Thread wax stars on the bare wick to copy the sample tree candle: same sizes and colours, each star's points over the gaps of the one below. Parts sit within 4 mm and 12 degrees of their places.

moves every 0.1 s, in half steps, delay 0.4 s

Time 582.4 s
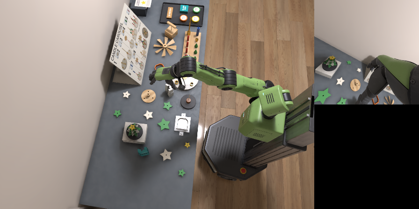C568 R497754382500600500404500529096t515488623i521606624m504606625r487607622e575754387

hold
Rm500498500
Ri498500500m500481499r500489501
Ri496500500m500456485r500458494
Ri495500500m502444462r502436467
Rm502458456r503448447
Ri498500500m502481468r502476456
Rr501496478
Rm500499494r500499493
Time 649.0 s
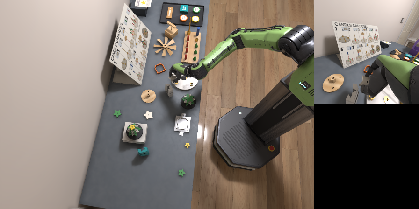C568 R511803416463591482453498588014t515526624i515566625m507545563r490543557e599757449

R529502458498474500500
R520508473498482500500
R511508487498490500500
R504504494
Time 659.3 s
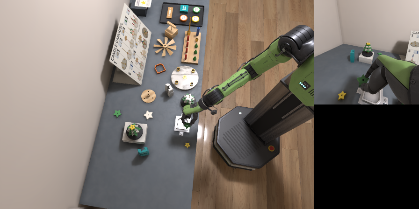C568 R530804351487588454401495516008t516530625i515563625m507545563r490543556e617778414

R515478599504524498500
R517498600500524496500
R517524594496520494500
R516544581495516492500t502515495i503485495
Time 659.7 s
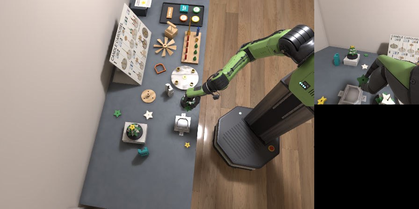C568 R532794372480589459405493531008t516530625i515563625m507545563r490543556e614770437

R511548561497508492500t501510497i501490497
R509540539498502494500t501508498i501492498
R507522519
Rr500499501
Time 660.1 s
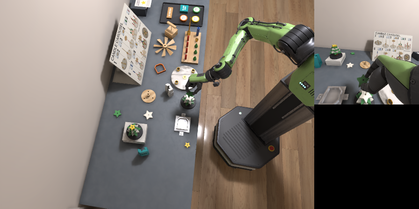C568 R536795393477589462411496545008t516530625i515563625m507545563r490544556e610750460

hold
hold
R500500500
R500500498
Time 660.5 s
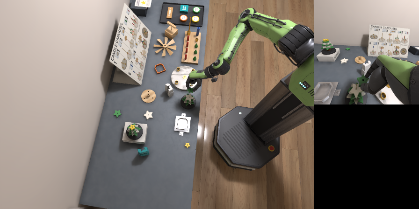C568 R537802400479590461412500547009t516530625i515564626m507545563r490543556e610741467

R499502488500502500500
R498504476
R496506474500500500500
R496508480500496500500
R497512488500494500500
R498516498500494500500
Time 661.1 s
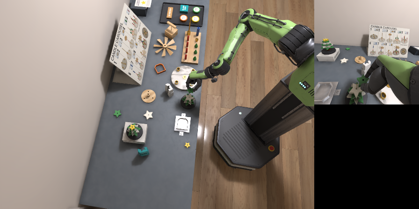C568 R537802399479590461412500548009t516530625i515564626m507545563r490543556e611744466

R498518502500494500500
R500520500498494500500
R500526500500492500500
R500532500500492500500
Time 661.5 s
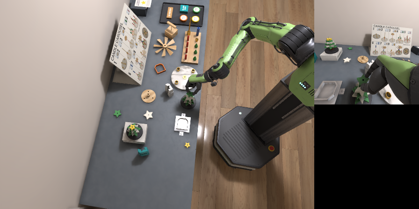C568 R536804395480590461411500546009t516530625i515564626m507545563r490543556e614751461

R498530500500492500500
R500522500
R500510500
hold
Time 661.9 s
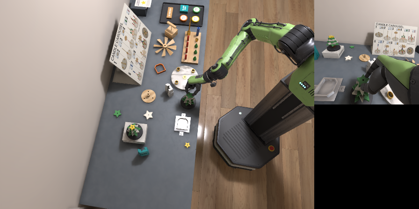C568 R536809395482590460409500541009t516530625i515564626m507545563r490543556e615752460

R500500500
hold
Rt501506498i501494498
R500498500t500502500i500498500
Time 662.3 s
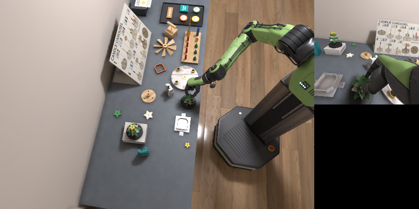C568 R536814395483590459408500538009t516530625i515564626m507545563r490543556e617755458

Rt500499500i500501500
R500496498t500498500i500502500
R500490498500502500500t500497500i500503500
R500466498500508500500t500496500i500504500
R500446494500512500500t500493500i500506500m500499505r500499504
R498444472504504502500t499495500m500500506r500498506
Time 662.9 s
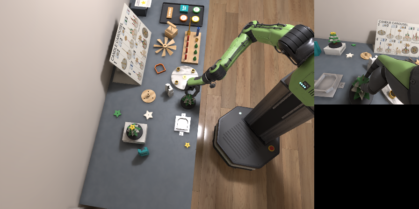C568 R536814395483590459408500538011t516529625i515565626m507545563r490543556e617755458

R492458445508492505500m499500506r500498507
R488484427508480505500m499500506r500499505
R484510419510472505500m500499505r500500504
R485524413512470503500m500500502
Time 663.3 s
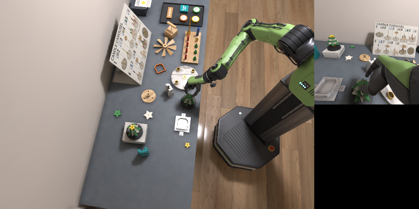C568 R536807394481590460410500543017t516524625i515569626m507544564r490542557e615752460

R487528407512470501500m500500502
R491532401510470497500
R496536397510470495500
R498538398510468497500
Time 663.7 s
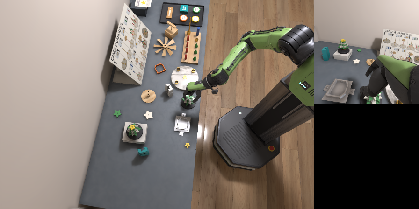C568 R534803381483591463405495531021t515521625i515573626m506543572r490540565e616764447

R496540399510466499500
R494536399510466499500
R492532395510466499500
R494528399512468497500
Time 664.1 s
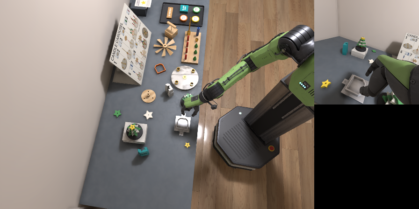C568 R532810360492594468401495509021t515521625i515573626m506543574r490541566e617776421

R495528407510470495500
R497532434506480496500
R501536464504488498500
R503524486
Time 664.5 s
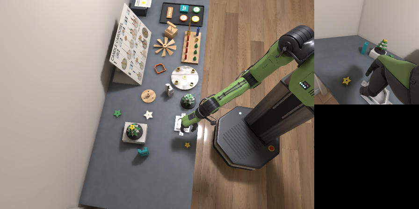C568 R531818339500597475401496484022t515521625i515573626m506543574r490541566e614779399

hold
R500500500
hold
R500504500t500501500i500499500
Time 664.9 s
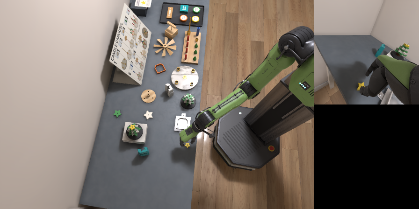C568 R530825324507598481405500468022t515521625i515573626m506543574r490541566e610777385

R504514502500500500500
R506526502
R504530502
R502528500
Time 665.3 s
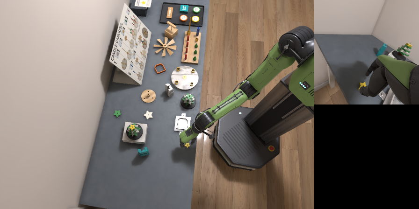C568 R530826324507598481405500468021t515521625i515573626m506543574r490541566e610777385

R500520500
R500514500
R500508500
hold
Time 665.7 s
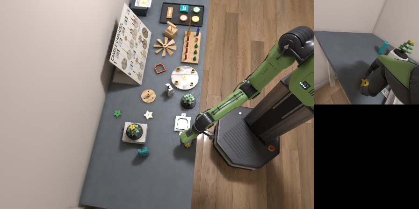C568 R531832324507598481405500468020t515522625i515572626m506543574r490541566e610777385

hold
Rt500506500i500494500
hold
R500502500i500494500
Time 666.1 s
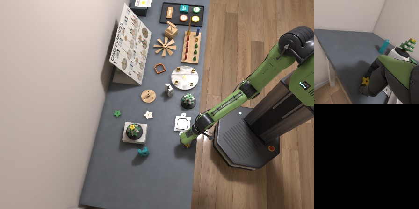C568 R531834324507598481405500468020t515522625i515572626m506543574r490541566e610777385

Rt499506500i500493500
Rt499506500i500494500
Rt499506499i500493499
Rt500508499i501493499
Rt500505499i501496499
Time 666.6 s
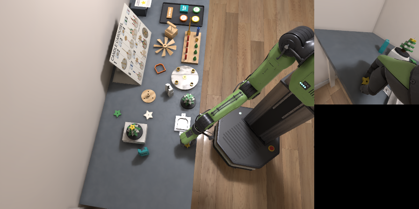C568 R531834324507598481405500468014t516526625i515567626m506543574r490541566e610777385

Rt501512497i502490497m500500498r500500498
Rt501518494i502484494m500500497r500500497
R500486502t502520493i503483493m500500497
R500458506i503482494m500500497r500500497
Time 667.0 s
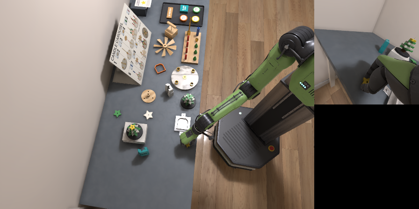C568 R531834324507598481405500468008t515529625i515561626m506543574r490541566e610777385

R502436524500506500500t501513496i502487496m500500497r500500497
R508430555498516500500t501509498i501491498m500500497
R512442583498522500500t500509498i501489497m500500497r500500497
R514458601498528500500t501511497i502487496m500500497
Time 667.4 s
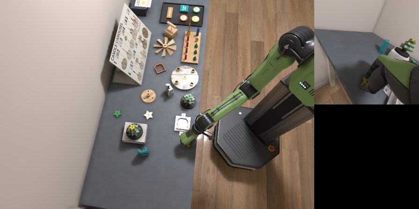C568 R531833324507598481405501468006t515531625i516560626m506544571r490541563e610777385

R514464605496532500500t501514496i502486495m500500497r500501497
R514460603496534498500t501516495i502485494m500500497
R515452599500534498500t501518495i503484494m500500497r500501498
R515444597502532498500t501519494i503482493m500501498r500501498
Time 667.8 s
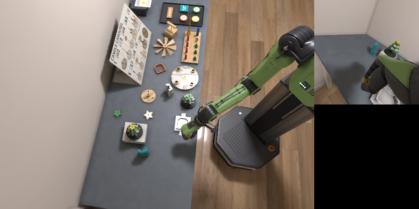C568 R532820335505598480403500477006t515531625i516560626m506544568r490541560e613779394

R515440595504530500500t502519494m500501498
R515440593506530502500r499501499
R517446592506530502500
R517454590506534502500
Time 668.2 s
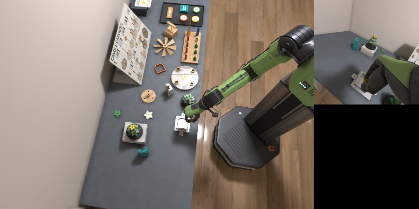C568 R536811357500597477400500501006t515531625i516560626m506544564r490542557e617778415

R510476583504536500500
R501504572502536498500
R492528556498530498500
R489538537498522498500t501514496i502487496
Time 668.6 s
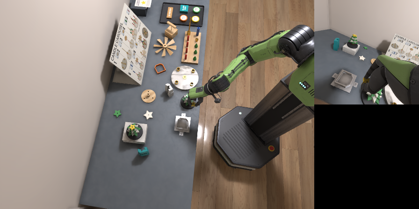C568 R539798377494598480403498523006t515531625i516560626m507545563r489543556e614771435

R492532523498512498500t501509498i502492498
hold
Ri502490497m500500501
R500500500i501490497r500500501
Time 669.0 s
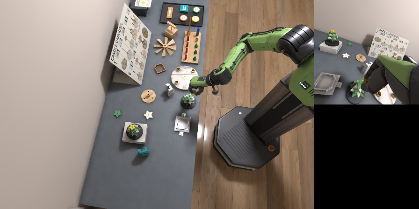C568 R540798392490598483411499546006t515531625i516560626m507545563r489543556e612763447

hold
R492502493502498500500
R481502485502494500500
R477504480502492500500
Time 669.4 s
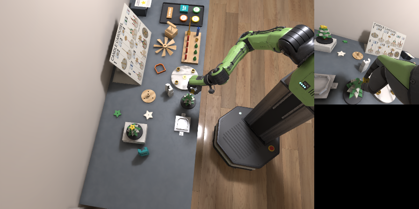C568 R539802395490598482414500551007t515531625i516561626m507545563r489543556e612762448

R485508485502490500500
R492512493500492502500
R498514500500494502500
R502518500500494500500
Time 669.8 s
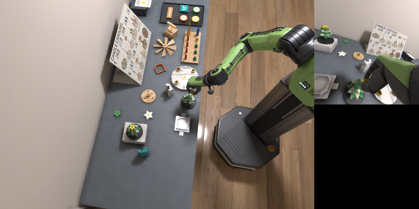C568 R537802393490598483413500549007t515530625i516560626m507545563r489543556e612763446

R502524500500492500500
R500524498500490500500
R500522498500492500500
R500518500500494500500
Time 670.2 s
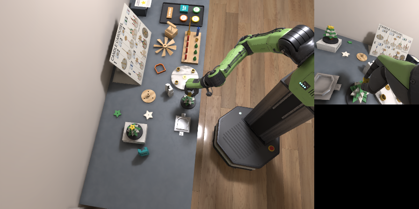C568 R534805391491598483410499544007t515530625i516560626m507545563r489543556e612765444

hold
hold
hold
hold
